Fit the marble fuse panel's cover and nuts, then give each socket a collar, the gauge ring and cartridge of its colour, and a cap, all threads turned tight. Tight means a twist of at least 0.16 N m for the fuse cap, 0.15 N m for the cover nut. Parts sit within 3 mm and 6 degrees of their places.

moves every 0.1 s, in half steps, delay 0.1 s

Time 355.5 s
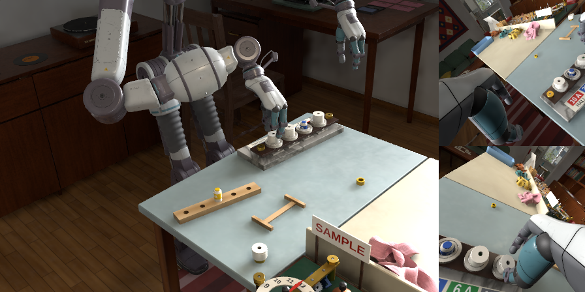C530 R533699609502600501545500411021t520528653i524582654m509556578e410667604 L603674676499600500460500592032t521479653i522406654m509446592e605602814

R487488412500490500500i498510501m500498509
R483500401500480500500t501496500i498508500m500499510e448444460
R484506396500474500500m500499508e442438461
R485508395500470500500i499502500m500500506e444438465
R485506395500470500500
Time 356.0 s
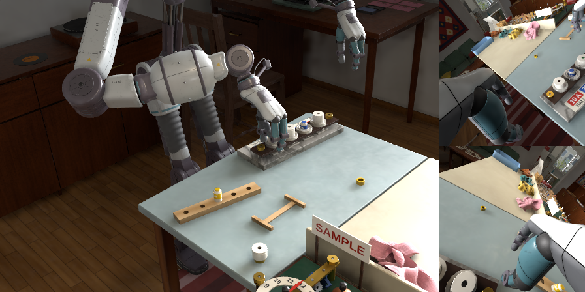C530 R529698585501600501558500418032t521522653i522594654m509554590e400655596 L603674676499600500460500592032t521479653i522406654m509446592e605602814

R484508396501470498500
R484508396500470497500
R482508395500470497500
R483508394498470499500
R483506394498470499500
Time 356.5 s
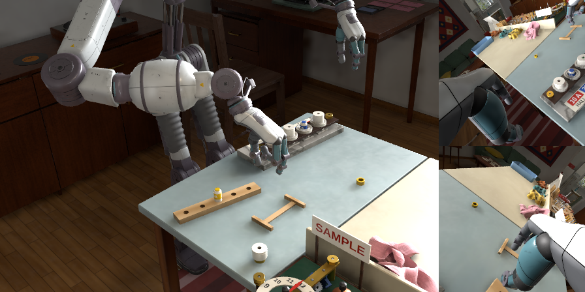C530 R525700558500600501578500438033t521521653i522594655m509554593e390641589 L603674676499600500460500592032t521479653i522406654m509446592e604602814

R485508395500470497500
R485508395501470498500
R482508395500470500500
R484506396498470499500
R484508396498470499500
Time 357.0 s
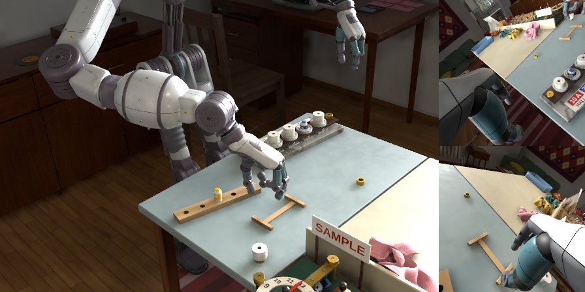C530 R521702529500600501593500462033t521521653i521594655m509554593e392633583 L603674676500600500460500592032t521479653i522406654m509446592e604602814

R485508398497470500500
R487508399497472500500
R487508399499478502500
R486512409499484502500
R488516426
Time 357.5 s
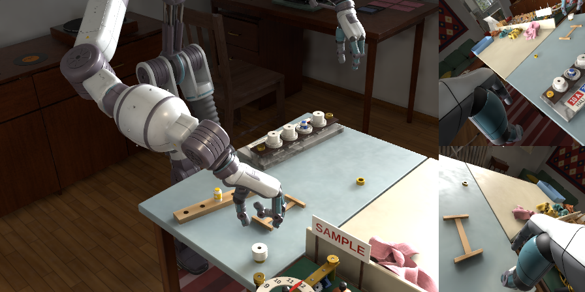C530 R517704502500600501599500486033t521521653i521594655m509554593e409632579 L603674676500600500460500592032t521479653i522406654m509446592e605602814

R490518448
R496518473
R498516490
hold
hold
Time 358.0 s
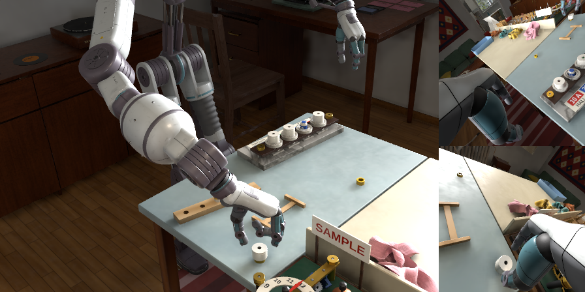C530 R516708493500600500599500488033t521521653i521594655m509554593e421633578 L603674676499600500460500592032t521479653i522406654m509446592e605602814

hold
hold
hold
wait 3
R499514502500498500500
R499528502501496498500e513504500
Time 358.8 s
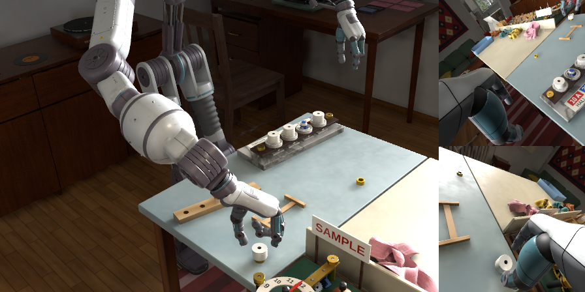C530 R516708492500600500599500488033t521521653i521594655m509554593e421633578 L603674676499600500460500592032t521479653i522406654m509446592e604602814

R502532501
R501526498
R502518501
R500514503
R500506500
